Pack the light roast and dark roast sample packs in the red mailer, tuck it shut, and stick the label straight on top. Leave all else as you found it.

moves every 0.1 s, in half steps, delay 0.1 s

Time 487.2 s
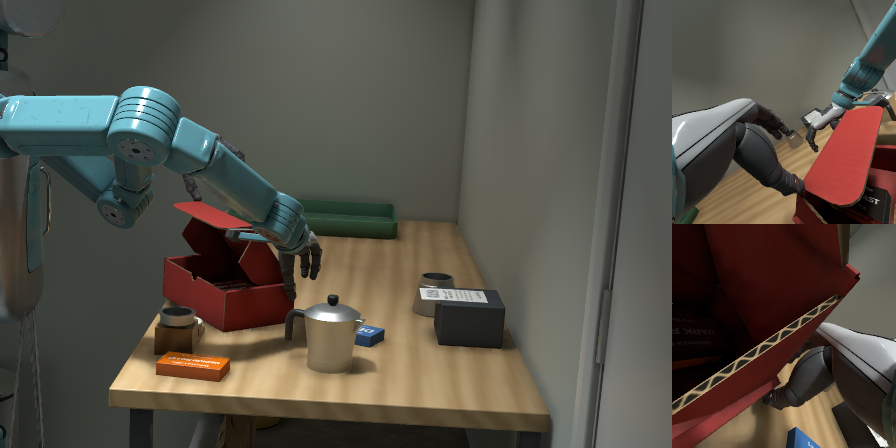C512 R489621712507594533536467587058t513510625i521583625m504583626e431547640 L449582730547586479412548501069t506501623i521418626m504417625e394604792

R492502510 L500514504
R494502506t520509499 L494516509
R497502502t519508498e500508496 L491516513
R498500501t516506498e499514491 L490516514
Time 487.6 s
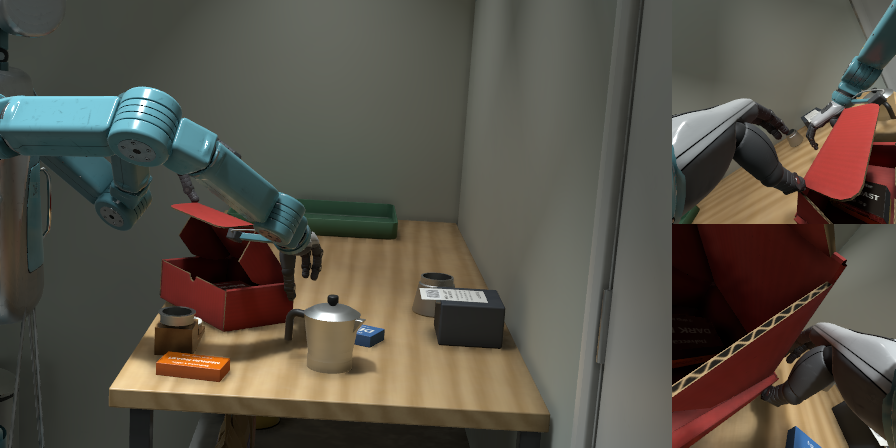C512 R490622712506594533536467587055t520514625i521583625m504583626e431548640 L447583732547585479413549501067t509499623i521418626m504417625e393605794

R502500499 L491518513
R502498499t511503498 L493518514
R503498501t508501499 L494516516
R503498501t505499499e501508497 L492514517
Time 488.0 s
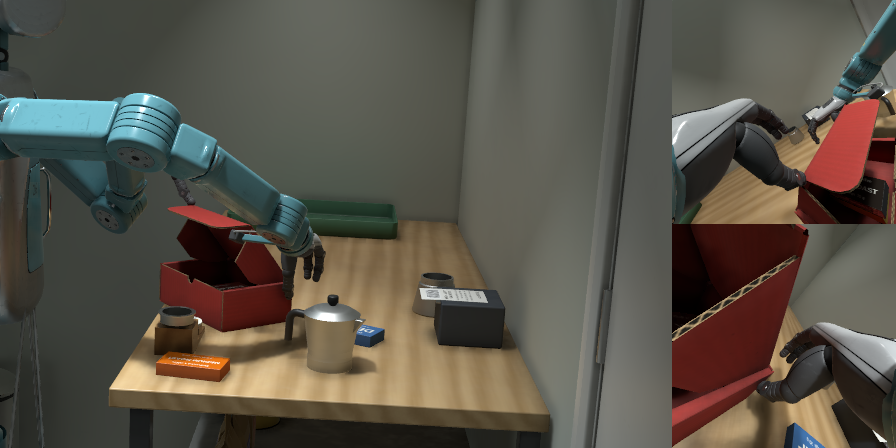C512 R491622711506594534536466587053t528515624i521583625m504583626e431549639 L444586734548585478413550501061t512494624i521418626m504417625e390608797

R502498499t503498500e498508494 L490510521
Rt500498500e500506496 L491508523
Rt497497501 L493506519t500501500i500499500
Rt495497501 L494504513t500501500
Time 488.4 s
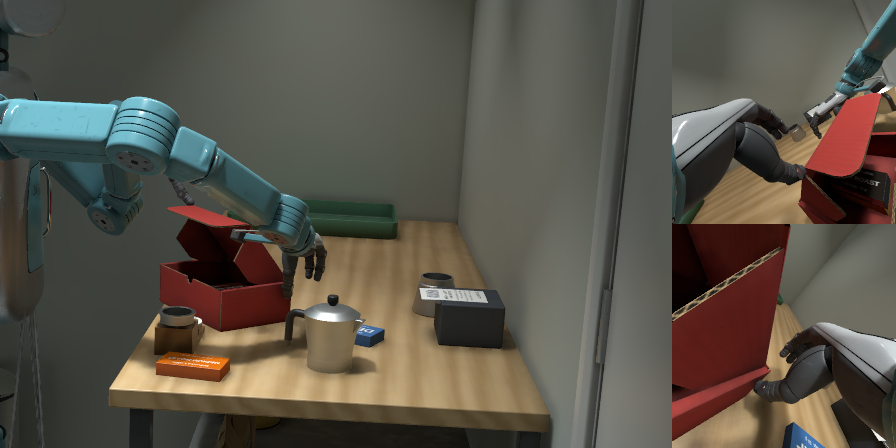C512 R491621711505594534537466587056t529513624i521583625m504583626e431550638 L442587738549585478413550500057t515489625i521418626m504417625e387609801

Rt489498501
Rt488499500 L499500503
hold
hold
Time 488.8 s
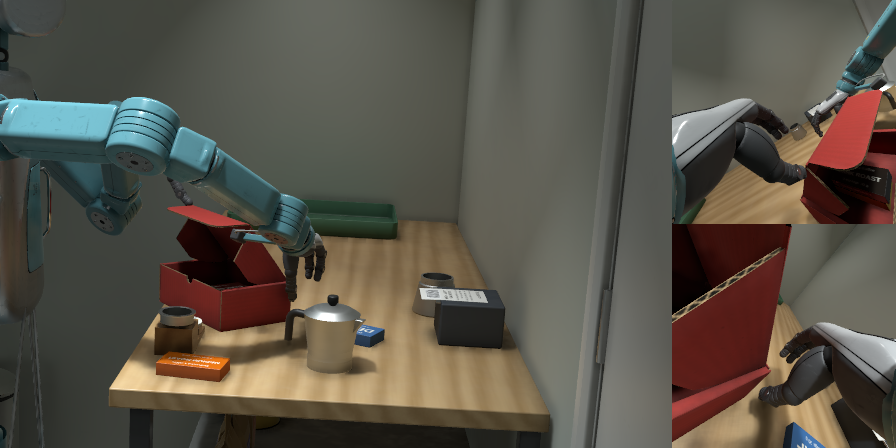C512 R491621711505594534537466587058t517511625i521583625m504583626e431551638 L442587739549585479413550501058t515490625i521417626m504417625e387609802

R501500497 L501502502
R505500485500500504500 L501504513493496504500e500496514
R508502471503500508500e496514490 L503510527488492510500e492500521
R505504459502502511500e492520479 L509528537484490512500e474512526
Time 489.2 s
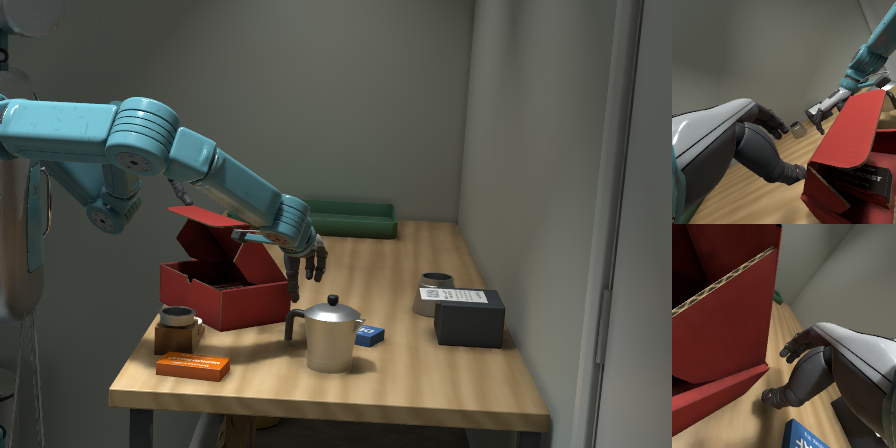C512 R492622708503594535538467586058t515511624i521583625m504583626e430552637 L442588742546585476412547496058t515490625i521417626m504417625e386609804

R497506450503502512500e489518471 L515548542486490511500e455522534
R484504446504502514500e486512466 L511562540488490510500
R476506447503502512500e482508461 L503568534491492508500
R466508451503500512500e479506459 L492572524492494505500
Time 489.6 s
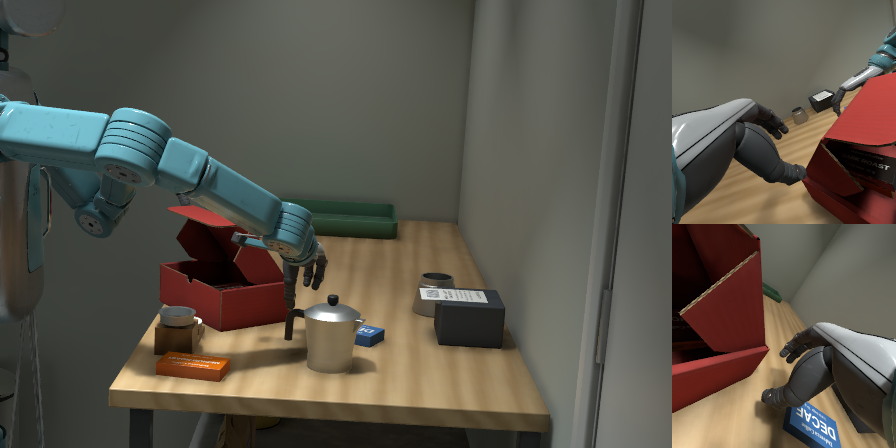C512 R489623697495593537542468585058t515511624i521583625m504583626e427554630 L444600750541586471409539486058t515490625i521417626m504417625e375614811

R459510458503500512500e476504458 L484574520492494505500
R456516464501502513500e475504461 L475572516491494508500
R459522469502502515500e482508471 L469570510491494508500
R471524473505502518500 L462566503491492508500
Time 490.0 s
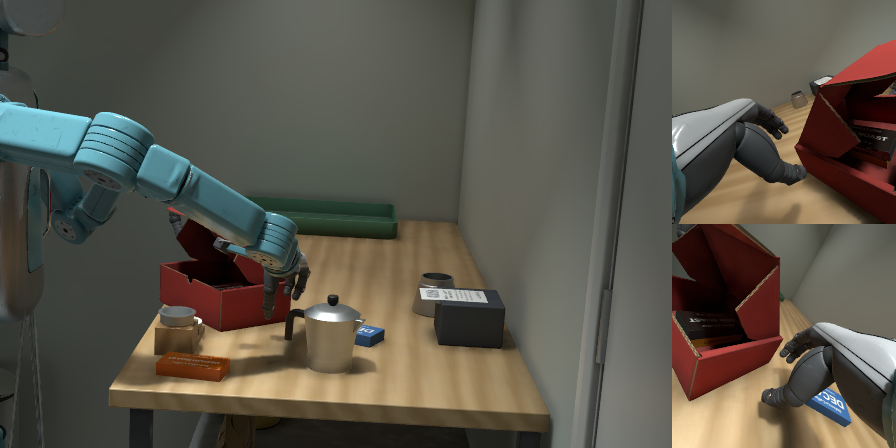C512 R480626689486591539546471584058t515511624i521583625m504583626e422555622 L439615753539586467408533480058t515490625i521417626m504417625e361620816

R484524479505502523500 L457562496491492508500
R492516484505502523500e504524507 L455550489490494506500
R491510494505502518500e503520505 L458542482490494506500
R487504506503502512500e501508502 L473532477493494507500
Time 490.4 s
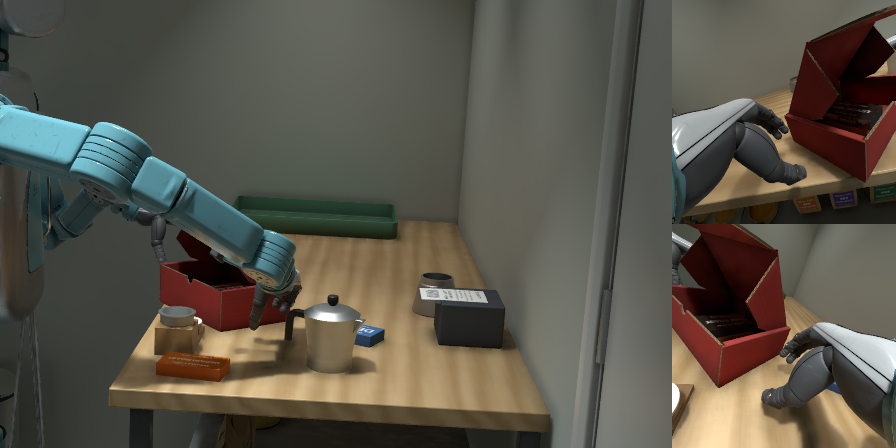C512 R476629686473586543551475582058t515511624i521583625m504583626e422559623 L430626751536586463408527473058t515490625i521417626m504417625e348623814

R485502517 L490524473496496505500
R484502520 L506512472
R487500518 L514506474
R491500513 L516500480
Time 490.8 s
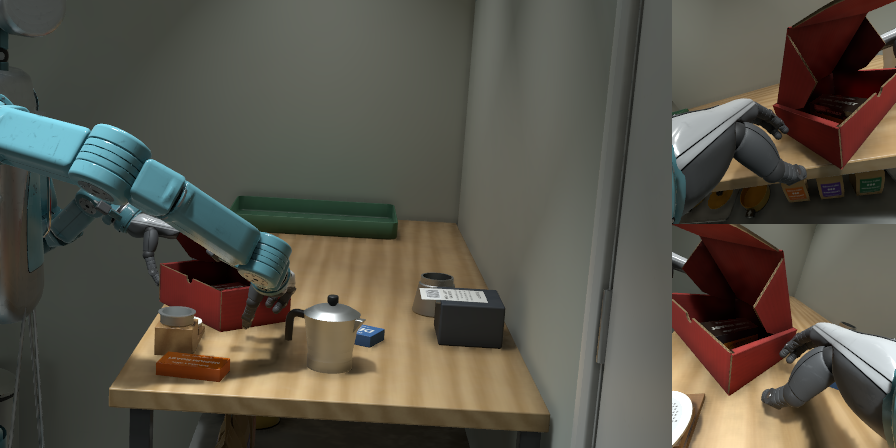C512 R473630690472586543552476582058t515511624i521583625m504583626e422559622 L430629745535586462408524471058t515490625i521417626m504417625e348626809

R494500509 L510500486
R494500506 L506500491
R494500506 Li502498500
Ri502502501
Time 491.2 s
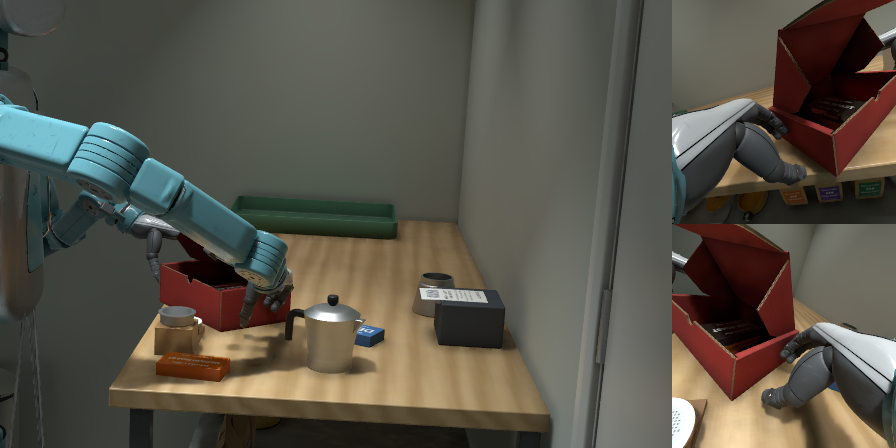C512 R473629691472586544553476581057t515511624i519582625m504583626e422559622 L431629744535586462408525470057t515490625i519419625m504417625e350626807

L501502494498502501500
Ri503503501 Li503496500
hold
Ri503504500 Li504495500
R493502507500498500500i503504500 L504500495
R490502511500500500500i504504500 L511500498500504500500
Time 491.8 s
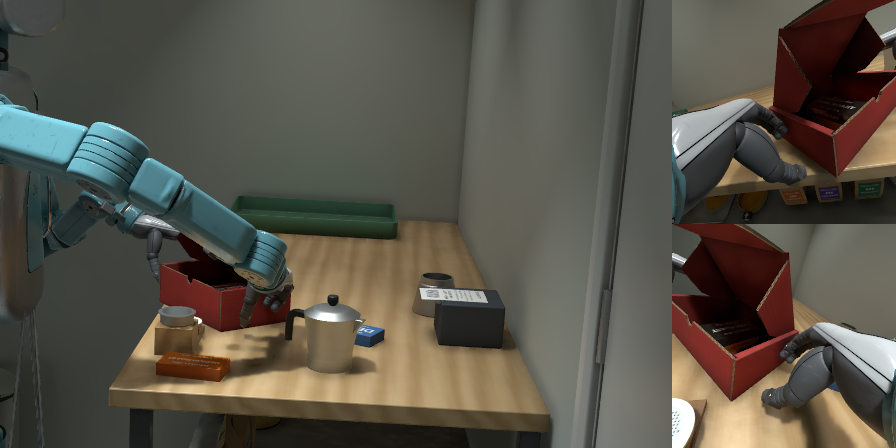C512 R473629690473586544553476581057t515511624i520581625m504583626e421558621 L431629744535586462408524470057t515490625i520419625m504417625e350626806

R488502515500504500500i504505500 L517500504500508500500i504494501
R486502516501510502500 L520500513500512500500
R482502521501514502500i504507501 L527502523500516500500i505491501e520478546
R479502523501520502500i505508501 L535502530497520499500i505490500e525470558
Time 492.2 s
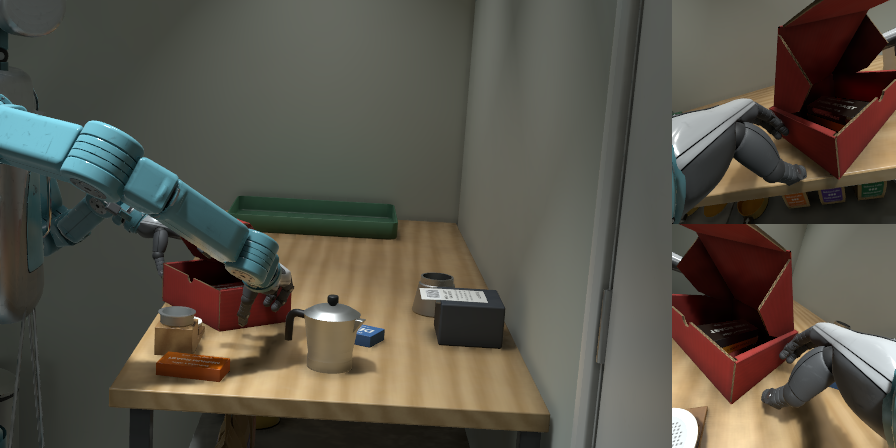C512 R472629692478586546561476575056t515511624i520580625m504583626e419558618 L435629747533586461406524475056t515490625i521421625m504417625e352624812

R478502528501524502500i505509501 L541502535497522499500i505489500
R476502532501526502500i505509500 L546500539500524500500i504488500
R473502536501528502500i506509500 L550498541500526500500i504487500
R473502539501530502500i506509500 L552498540497528499500i504486500
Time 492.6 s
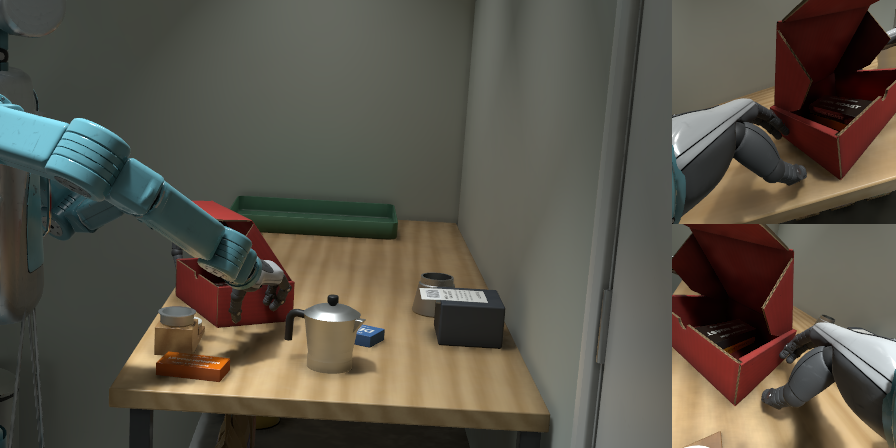C512 R470629695488586550577476559057t515511624i520582625m504583626e415557614 L443630757526586457403524489056t515490625i521420625m504417625e357616825

R474500541501530502500 L551498536497528499500i505486500
R472500542500528500500 L548498531497526499500i505487500
R475500542502526499500 L546496528497524499500
R475500542503524501500i507506500 L543496522497524499500
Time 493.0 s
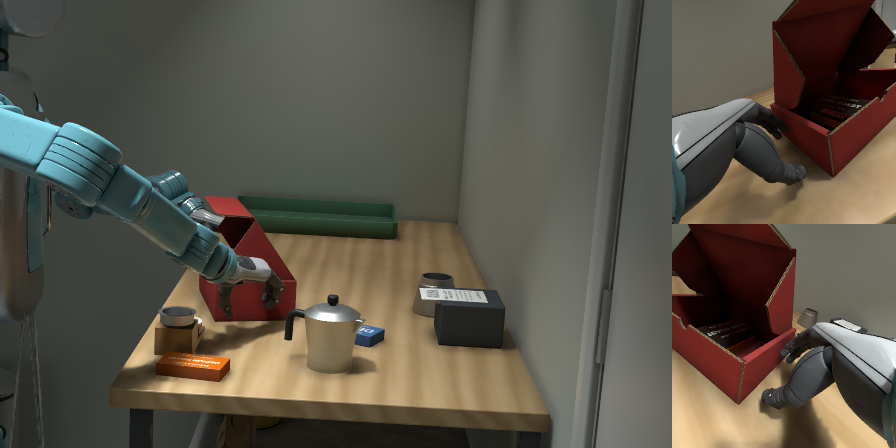C512 R466630701501586551589476538058t515511624i520584625m504583626e413560612 L453630766519586453403523504060t515490625i520413625m504417625e363606834

R476498541503520501500 L541496519499524498500i506493500
R480498539500518500500i507505500 L535496513499522498500i506496501
R483498537500514500500 L527496509497518499500i507497501
R487498532502508499500i506504500 L520496501497516499500i507499501
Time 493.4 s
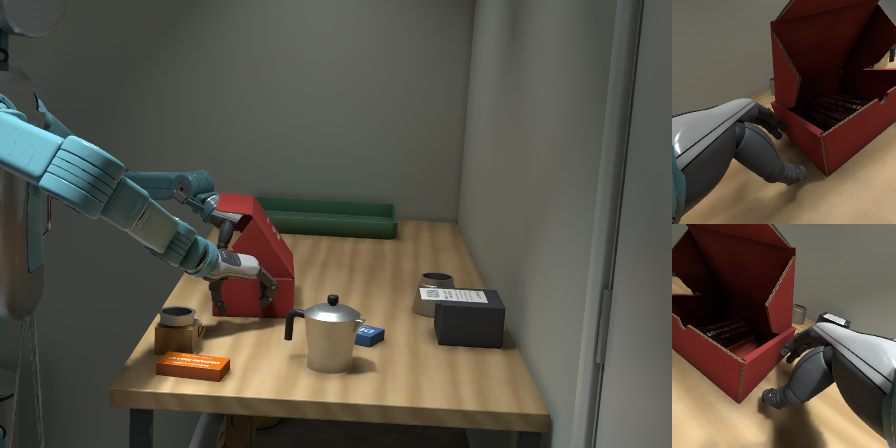C512 R464630706510586550595476521059t515511624i521585625m504583626e415563614 L461630772513586451404523515061t515490624i520411626m504417625e369599837

R488498526502502499500 L512496497i507499500e518484503
R492498521502498499500i506503500 L505496490499510498500i507499500
Li507499500
Li506500500
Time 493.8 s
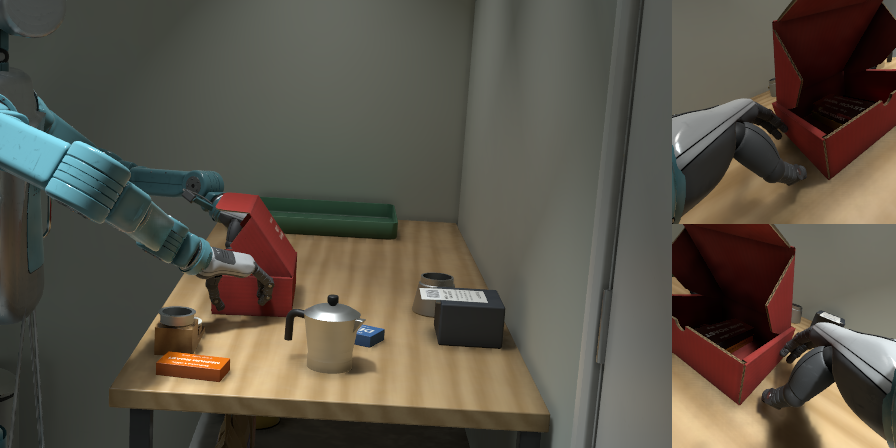C512 R463630707513586550595476517058t515511624i521584625m504583626e416565615 L463630774512586451405524518059t515490624i521414626m504417625e371597837

Ri505503500
hold
Li506497500
hold
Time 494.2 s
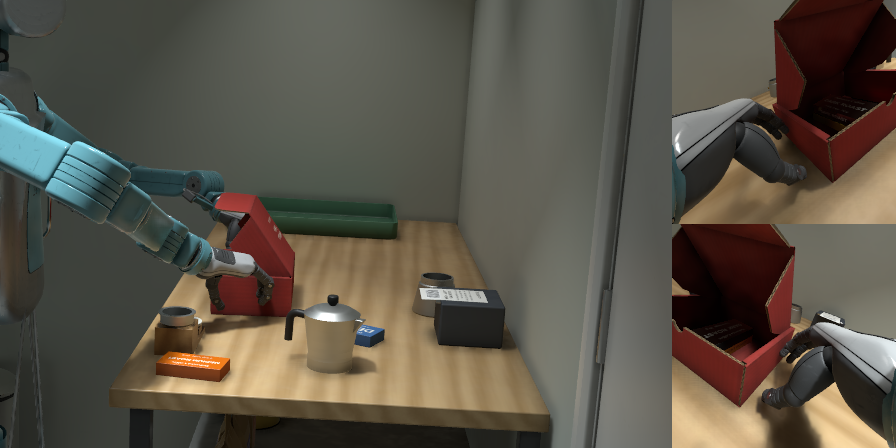C512 R463630708513586550595476517058t515511624i521583625m504583626e416565615 L463630774512586451405524519057t515490624i521418626m504417625e371597837

R496498512i505504501 L499498487
R496496500 L497496499i505495500
R496494486e490486488 L496492509
R500492478498488497500 L497474518501502497500
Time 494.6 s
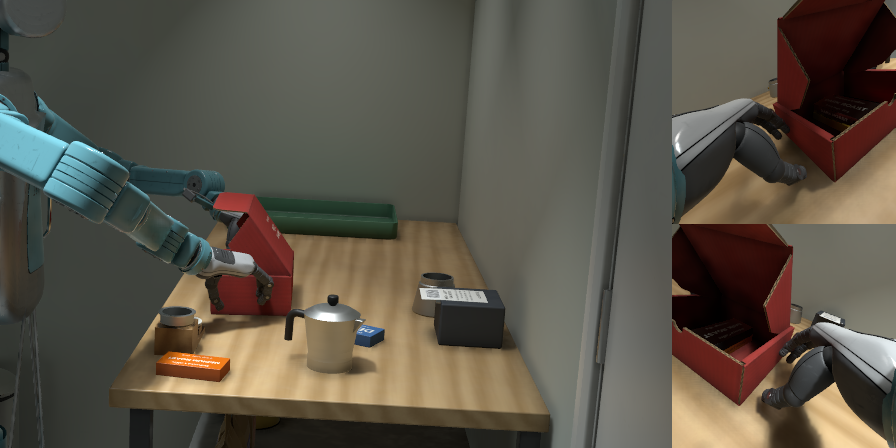C512 R462629706512586550595476519059t515511624i525586626m504583626e415564614 L463629775511586450405524520058t515490625i525416626m504417625e371596838

R510490475494480494500i503501500 L499454524503496493500
R526490474492472491500i497498500 L500430514505494492500i496501500
R544486476490468488500i495497500 L501412502506492494500i495502500
R567484479490466488500 L502404492506492494500i495503500
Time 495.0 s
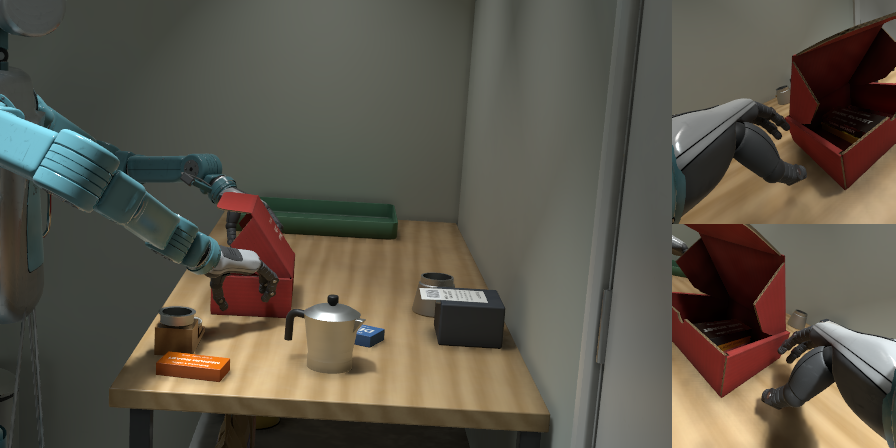C512 R467627701509588548588471537059t515511624i524585626m504583626e413559612 L463616777517587453405528517059t515490625i523415626m504417625e370591841

R581482486491466487500 L501404487505492492500
R583482504491464487500 L503404482505494492500
R577482520490464488500 L502404477507494493500
R559486533489466486500 L501406471507492493500
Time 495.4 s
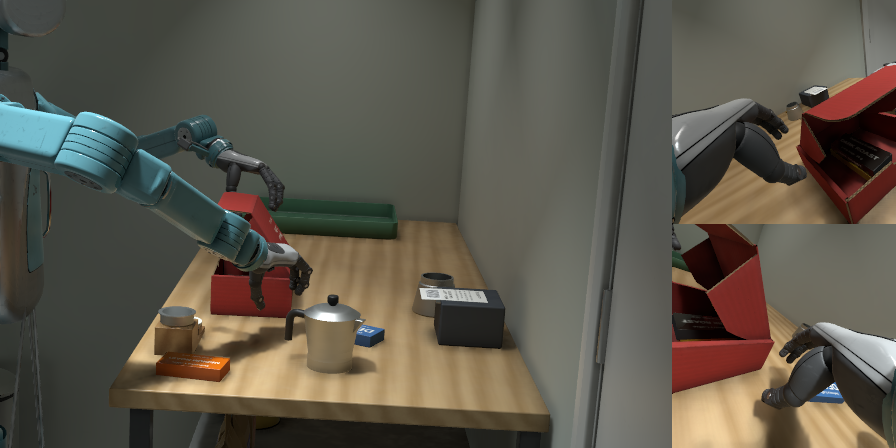C512 R484623701505590543572467560058t515511624i522584626m504583626e421553621 L463595774524587458406532513058t515490624i521417626m504417625e376586841

R539490542490466485500 L500412462508488490500
R521494544491466487500 L496428441509486487500
R510498541490466488500 L491448423510486486500
R502500537490470488500 L488470410509488487500e560494442
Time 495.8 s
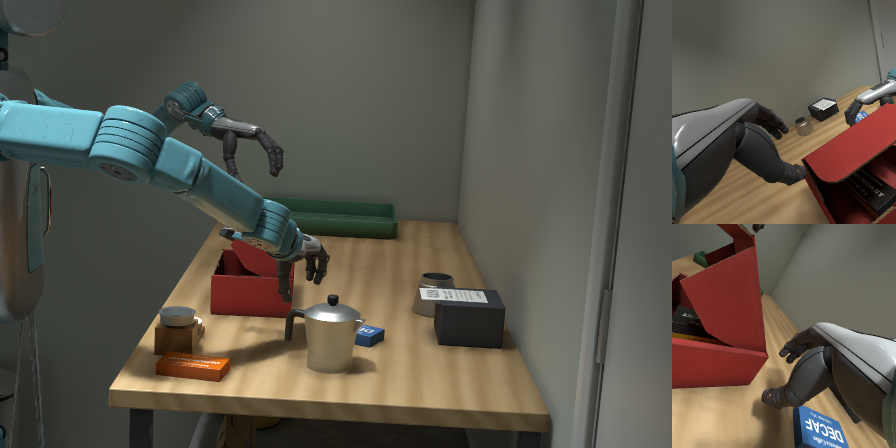C512 R490622709504592538551466579058t515511624i522584626m504583626e428553632 L463580763535587466408539506058t515490624i521417626m504417625e387583834

R499500529494474490500 L486488404509488487500
R499500520495480492500 L484496401508490490500
R497500514496486493500 L485498403508490490500
L487498413506492491500
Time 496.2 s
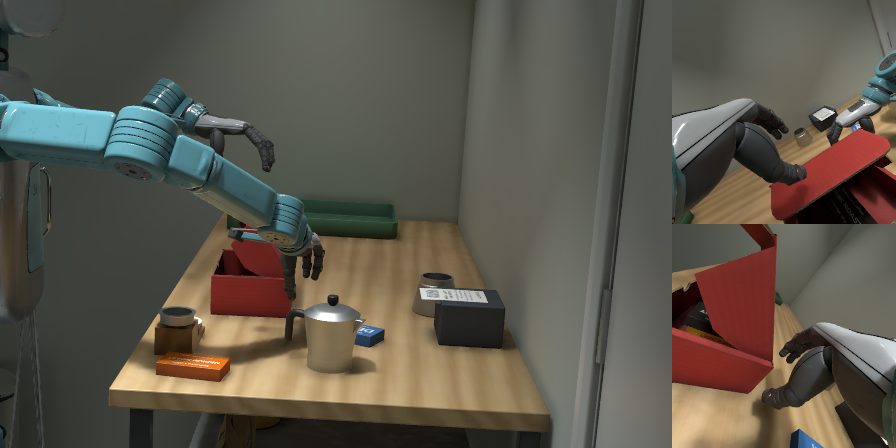C512 R490622714505594534536467587058t515511624i522584626m504583626e430553638 L460578743544586475411546502058t515490624i521417626m504417625e399583818

R499500503 L489500427506494494500
L492498446504494495500e526492448
L494498461502496496500e517490463
L498500478
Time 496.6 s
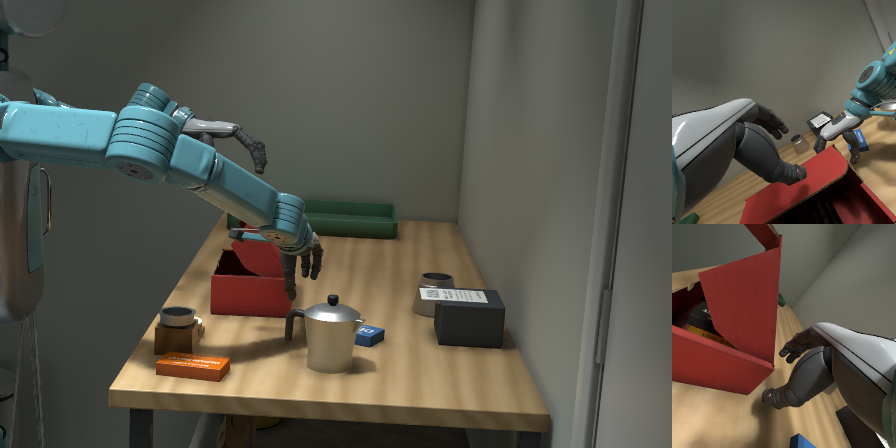C512 R490622714505594534535467587058t515511624i522584626m504583626e431553638 L459577731549585479413550499058t515490624i521417626m504417625e404582806

L499500491
L499500498500500500500
hold
L500500500
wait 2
R492510503500498500500 L506514498
